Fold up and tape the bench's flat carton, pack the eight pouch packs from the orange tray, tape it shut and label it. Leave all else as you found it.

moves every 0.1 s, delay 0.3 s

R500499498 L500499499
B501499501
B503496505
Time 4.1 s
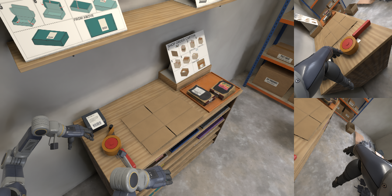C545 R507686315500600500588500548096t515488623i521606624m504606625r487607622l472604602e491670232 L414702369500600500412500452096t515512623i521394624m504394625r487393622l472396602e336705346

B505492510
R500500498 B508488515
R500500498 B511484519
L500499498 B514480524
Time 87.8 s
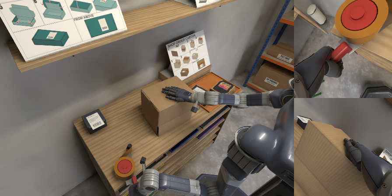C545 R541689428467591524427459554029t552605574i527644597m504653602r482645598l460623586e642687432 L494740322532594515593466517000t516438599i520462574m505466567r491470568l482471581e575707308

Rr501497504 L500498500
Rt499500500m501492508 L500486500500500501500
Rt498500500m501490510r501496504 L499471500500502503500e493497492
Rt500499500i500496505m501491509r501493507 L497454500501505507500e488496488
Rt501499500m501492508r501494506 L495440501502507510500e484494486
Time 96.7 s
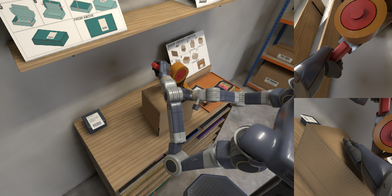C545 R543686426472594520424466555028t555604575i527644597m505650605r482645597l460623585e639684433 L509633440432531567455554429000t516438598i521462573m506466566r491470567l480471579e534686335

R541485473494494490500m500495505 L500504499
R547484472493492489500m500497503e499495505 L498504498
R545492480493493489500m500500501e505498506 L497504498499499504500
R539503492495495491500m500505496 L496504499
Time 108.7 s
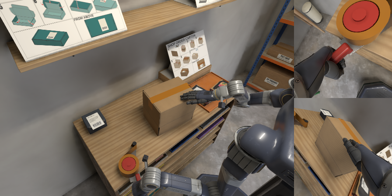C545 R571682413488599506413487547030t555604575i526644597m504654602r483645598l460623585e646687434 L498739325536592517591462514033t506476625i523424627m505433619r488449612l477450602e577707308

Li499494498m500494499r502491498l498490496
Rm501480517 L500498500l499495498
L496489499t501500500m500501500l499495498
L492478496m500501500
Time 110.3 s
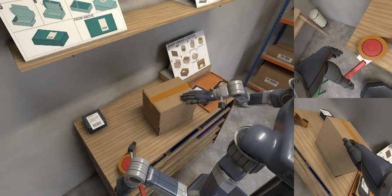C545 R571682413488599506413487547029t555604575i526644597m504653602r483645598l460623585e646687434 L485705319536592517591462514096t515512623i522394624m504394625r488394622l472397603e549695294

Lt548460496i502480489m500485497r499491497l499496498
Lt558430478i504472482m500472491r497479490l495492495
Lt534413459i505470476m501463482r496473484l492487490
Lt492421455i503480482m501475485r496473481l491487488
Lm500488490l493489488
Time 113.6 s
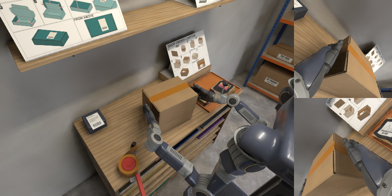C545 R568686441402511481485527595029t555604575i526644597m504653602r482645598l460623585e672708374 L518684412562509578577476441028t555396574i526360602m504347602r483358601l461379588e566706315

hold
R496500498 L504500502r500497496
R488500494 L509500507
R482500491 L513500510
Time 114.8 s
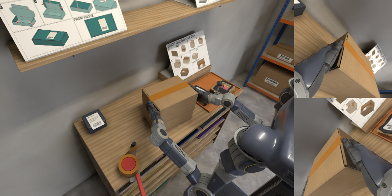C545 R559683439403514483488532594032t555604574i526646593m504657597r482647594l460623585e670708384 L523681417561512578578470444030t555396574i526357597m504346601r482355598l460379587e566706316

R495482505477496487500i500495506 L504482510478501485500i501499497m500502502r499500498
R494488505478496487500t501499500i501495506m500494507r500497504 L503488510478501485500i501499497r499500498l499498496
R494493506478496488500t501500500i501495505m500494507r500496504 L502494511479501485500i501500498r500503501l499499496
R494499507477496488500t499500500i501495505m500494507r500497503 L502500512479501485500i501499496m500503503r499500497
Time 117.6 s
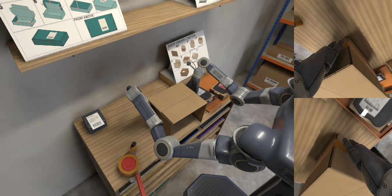C545 R560694455424537446531593520029t555604574i527643597m504653603r482645598l460623585e646686435 L516692425576536554531407520029t557396574i527357597m504349604r482356599l460378585e524673339

R512496484525499517500 L512497485526500517500r500501500e533538464
R510502485524500517500 L512502486526500517500r500501501
R508507486524500518500 L511507487525500517500t499500500
R508512486524500518500 L511512489524500517500
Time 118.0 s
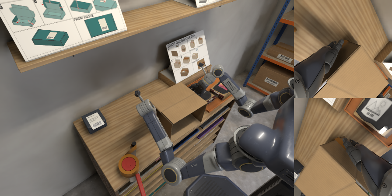C545 R564692450416535458510586550029t555604574i527643597m504653602r482645598l460623585e655696426 L519690419568533565551414491030t557397574i527357597m504347602r482354596l460378585e531686325

R507515486525500518500 L511515490525500517500
R506517486525499517500 L512517491525501517500
R506517487524500517500 L511517491524501517500
R503514489519501514500 L510515494519500513500
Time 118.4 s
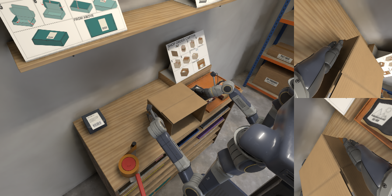C545 R567696443408523469488558581029t555604574i527643597m504653602r482645598l460623585e668709391 L524694414560521577572444459030t555396574i527357597m504347602r482355597l460378585e563705314

R499510491513501509500 L510510499513499509500
R495506492507500505500 L511505503507499505500
R493502493 L511501505
R494500494 L509499505
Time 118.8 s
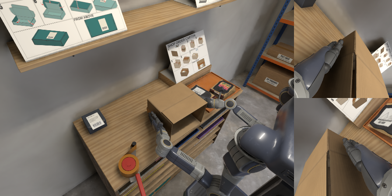C545 R568701439404513474479531593029t555604574i527643597m504653602r482645598l460623585e672707370 L527700412557511582580471448030t556396574i527357597m504347602r482355597l460378585e582709315

R495499495i500500499 L507499503m500501501
L506499502
R498499496499499500500i500499501l500501499 Lt499500500
Rm501497504 L505500502m500503503r500502502
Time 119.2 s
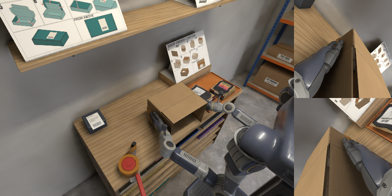C545 R566702437404512476479526594031t555604574i527645596m504655600r482646596l460623585e673706368 L530700413555510583582476448032t556396574i527355595m504344600r482354596l460378585e588709316

Lt501500500i500502503m500504504
R498499497i500498503m501496505l500500499 L505499502500503499500t503500500m500504505
R496485499493497497500r501497503 L505486503494503495500t501500500i500503504m500503504r500502503
R494469502486496492500i500497503 L504470505487502490500t499500500m501504505
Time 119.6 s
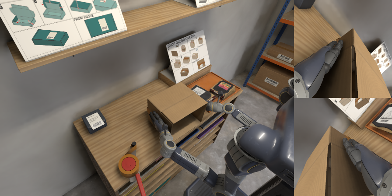C545 R566702437403512477481526595031t555604574i527645595m504656599r482647595l460624584e673706367 L530700414554510583583476449032t555396574i527355594m504345599r482354596l460378585e589709316

R494466504481497488500i501498502r501496504l500500499 L504465508482502487500t500500501m501505506
R494471506479497486500i501498503e490500584 L504470510480502485500t499500500i500504505m500506506r500502503e429488495
R493477507478497485500m500496505e488490590 L504477511479502484500m500506507r500502502
R493483508478497485500r500496504 L503483511479502483500t501500500i500505506
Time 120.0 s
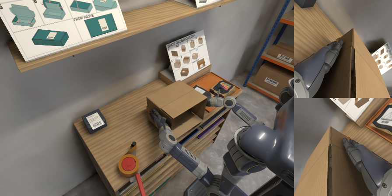C545 R565694438405517474482540590031t555604574i527644596m504655600r482646596l460623586e671708375 L530693414555515582580462453032t556396574i527355595m504344599r482354596l460378585e582709315

R492487507478497486500i500495505r500496505 L502488512479501483500t499499500m500506507r500503503
R491490507478496486500i500495505m501497503l500501498 L501491512479501483500m500506507r500503503
R491494507478496486500i500496503l500501498e480469551 L501495513480501483500i499504504m500506507r499501501
R491499508477497486500i500499501m501497503l500501498e481469542 L501499514480501482500t499500500
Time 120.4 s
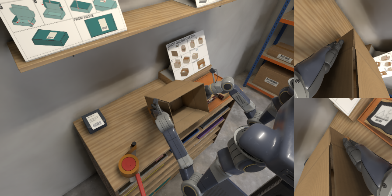C545 R563686443410529467495569573030t555604574i527644597m504655601r482645596l460623586e666705409 L528684418558527576569433471031t557396574i527356596m505346601r483355598l460378585e553701315

R491505509477497486500m500495505l500501497e479472531 L501504514480501482500t501500500m500505506
R490509509478498487500l500502496e478475523 L500509514481501482500t500500501m500505505r500501500
R489515509478498487500i500498502l500502496 L499515514481500481500m500504504r500501499
R489520509478498486500r501495505l500502495 L499520514481499481500t499500500r500501499
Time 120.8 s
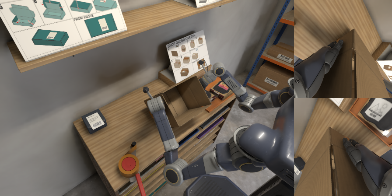C545 R561686448419537454513587547030t555604574i527644597m505654601r482646596l460623585e657692432 L526684422564536568551414498030t555396574i527357597m505346602r482356599l460378585e533688325

R490525508478499486500m500494506r500495506l500502495 L500525514481499482500t501500500m500506506r499500498
R491528507478499487500r500495506l499503494 L500528513482499482500t500500499m500507507r499499497
R493524504483500491500m501494506l499502496 L501522510487499486500r499498495
R495514499491501497500i499498502m501495506l499501499 L503513506495499492500t499500500r499497494
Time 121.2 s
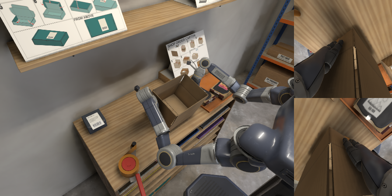C545 R558694453430540441535592520030t555604574i527643597m504654601r483645596l460624584e647681440 L524692427573538557528408526030t555396575i527356596m504346601r483356599l460378585e526677337

R498507496 L506506503500500496500r499497494
R499502495498501502500m501495506 Li500505506r501500500
Ri499498502l500499500 L506500503501499497500m499508508r501501502
Rr501496504l500499501 Lr501502504
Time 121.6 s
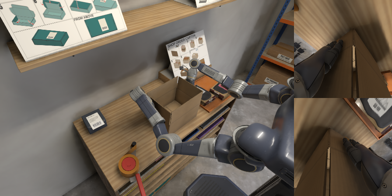C545 R556703456436538433547588504029t555604574i527643597m505653602r482645598l459625583e638673443 L522701430578537551515411542031t555396574i527356596m505346601r482353593l460378585e526670348

Rl501498502 L506500503502499497500i499505506m499508508r500502503
R501500499m500495505 L503499500m499507508
R507500503 L497499495i500505505
R512494504500498504500i500499502 L495494490503502499500i500505505
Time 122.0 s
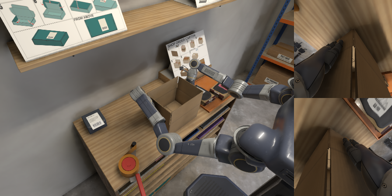C545 R556703456436538433548588504029t555604574i526642598m505653602r482644598l460624583e638673443 L522701430578538550515411543030t555396574i527356596m505347601r483354596l460378585e526670349

R515486502504492504500i501502498m500497503r500499501 L497487486505507503500i500504503e493496490
R518475497510485505500m500503498r500503497 L501477482507514508500i500497497m500499499
R519465491514479506500m500505496e514489513 L504467478509521512500i500495495m500495494e488488485
R520461488516476507500i500501499m500504496r500503497e519480519 L507463477511524514500m500494494e482480480
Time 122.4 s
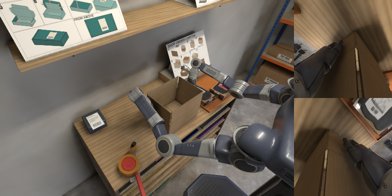C545 R560701457438537431544589509026t555604574i526641599m504648607r483641601l460623585e641673443 L520699426579537548519410539024t555396574i526362602m504353609r482355597l460378585e525670345

R520461488516475507500m500502497e521473522 L508464478510524514500i500498498e480472476
R519463488516475506500m500502497e521468521 L508466479510523514500e480467476
R519466488516475506500m500502498e521464520 L507469480510523514500e483464476
R519468487517474507500e523461518 L506471481510524515500e486462476
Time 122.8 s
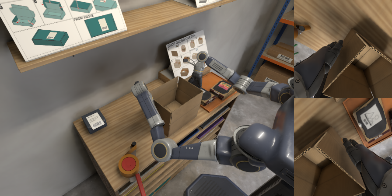C545 R568688453456548424530588538029t555604574i527643597m504653603r483645598l460623585e647669448 L522687417583547529543412518029t555396574i526357598m504347603r482355597l460378585e520665339

R520469487518473507500e525458515 L505471480511526516500e489466478
R521471487518473507500m500502498e526456512 L505472480511527516500e493468478
R520473487517473507500m500501499e527454507 L504474481511527516500e495472479
R518475485517473507500m500501499e522462503 L505475483512528517500e498483481
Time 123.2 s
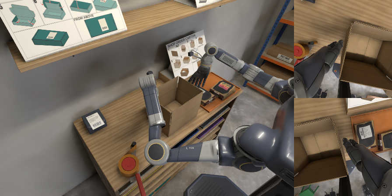C545 R578672448484567428496573568030t555604574i527643597m504654602r483645597l460623585e660650458 L525673407576565505565426481030t555396574i526356597m504347602r482355597l460378585e511647325

R515477483518473507500e515477501 L506476484512529517500e500492484
R509484481518473507500e507488501 L507481489512528517500e500496487
R501493478517474507500 L510488498511526516500e500499493
R491503474516475507500 L514497510510524515500e500502505
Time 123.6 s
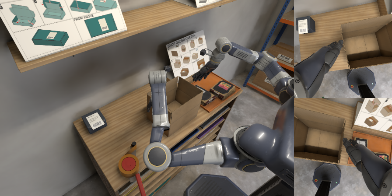C545 R586663443500582443464554576030t555604574i527643597m504655600r483645597l460623585e668636460 L526664399558581491565447446030t555396574i526356597m504347602r482355597l460378585e510639317

R481511471516476506500 L517506522509522513500
R475518468516476506500 L520514531509522513500e501515524
R473521466516476507500 L523518538511523515500
R478520470511479502500 L525520541510524514500
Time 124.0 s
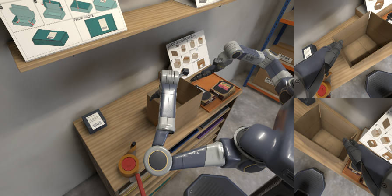C545 R585662434509594468431529566031t555604574i527643597m504655600r483645598l460623585e669632460 L530660401532594488548473417030t555396574i526356597m504347602r482355597l460378585e510638314

R485517477504484494500 L524520539508523513500
R491515486497491485500 L516522533498517509500
R496514492491496476500 L504524524484509504500
R499510496491499479500e473496493 L499518513483503501500e505491527
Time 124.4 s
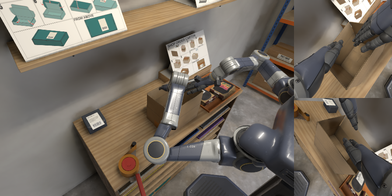C545 R574672421515599491410517541031t555604574i527643597m504655600r483645598l460623585e653633459 L539670420506600495515494401030t555396574i526356597m504347602r482355597l460378585e511645329

L499507505492501500500e504492516
L501500499
R503498497500500500500
hold
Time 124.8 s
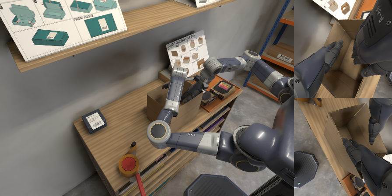C545 R573676419540590482417544535031t555604574i527643597m504655600r483645598l460623585e643632457 L539678426502597476507476403030t555396574i526356597m504347602r482355597l460378585e514642341

R500500500
R504501495 L496501505
R512501485499500498500 L492503511
R516500481 L490502513
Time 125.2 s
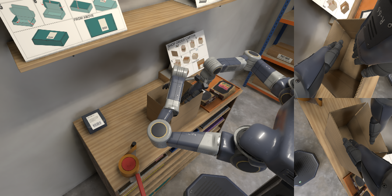C545 R574676418540590482417544534031t555604574i527643597m504655600r483645598l460623585e642632456 L540677426501597476507476403030t555396574i526356597m504347602r482355597l460378585e514641342

R514499483 L490501513
R512499485 L490500513r500501501
R512500485500500499500e500497500 L489501513r499499500
R512501485 L490503513
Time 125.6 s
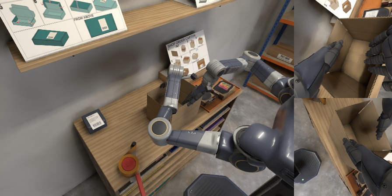C545 R578676412542589482418546534031t555604574i526644596m504655600r483645598l460623585e642633457 L536678431502597476507476403030t555396574i526356597m504347602r483356597l460378585e515641344

R512503486i502498502 L490505512500499500500r497497497
R510503489 L493505509r497498498
R506502494 L497503504r496497496
Ri503496506 Lm500499498r495497496
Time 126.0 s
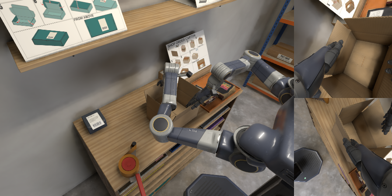C545 R583677406542589482418546535032t555604574i525646594m504655600r483645598l460623585e643632457 L531679437502597476507476403030t555396574i526356597m504347602r485358601l460378585e517641349

Ri504495507 Lr495496495
Lr495495493
Ri503496505 Lm500499499r495495493
Lm500500501r495495493
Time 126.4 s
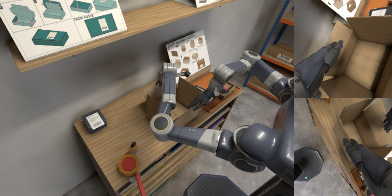C545 R584677405542589481418546535032t555604574i526647593m504655600r483645598l460623585e643632457 L530680438502597477507477403030t555396574i526356597m504347602r484359602l460378585e517642350

R496499506500499501500i503496505 L505497493r494495492e498497496
R487497517501499503500 L513493483501499500500m500501501r494494491e494497487
R483494524503499507500i502496505 L517487477505499500500m500501500r495494491
R483490524505499512500i500496504 L517481476511500501500r497495491
